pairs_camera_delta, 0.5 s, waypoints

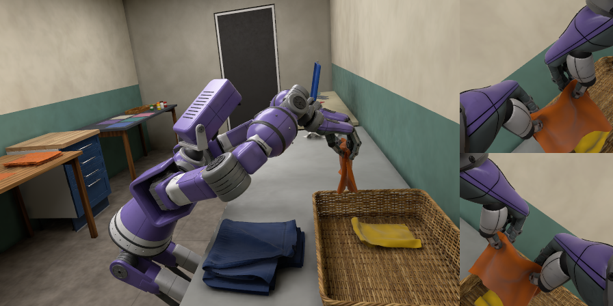R 348 4 976, 38 88 30, 93 -35 -14, 0, tips 17 43 122, 20 59 125, 4 57 124, -12 54 121. L 371 -26 1062, 34 93 13, -83 24 50, 0, tips 15 -43 122, 21 -57 125, 5 -58 125, -12 -54 121. Base. Camera 608, -12 -95 -28

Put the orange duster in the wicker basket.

R: position x=+0 y=-1 z=+1 rotation rx=-0.1 ry=+0.0 rz=+0.0 grip=-1 thumb thumb_x=+0 thumb_y=+12 thumb_z=-5 index index_x=+0 index_y=-10 index_z=-3 middle middle_x=+0 middle_y=-3 middle_z=-1 ring ring_x=+0 ring_y=+1 ring_z=+0 | L: position x=+0 y=+0 z=+1 rotation rx=-0.1 ry=+0.0 rz=+0.0 thumb thumb_x=+2 thumb_y=-12 thumb_z=-5 index index_x=+0 index_y=+10 index_z=-3 middle middle_x=+0 middle_y=+5 middle_z=-2 ring ring_x=+0 ring_y=+0 ring_z=+0 | base forward=+2 left=-38 turn_left=+0.0
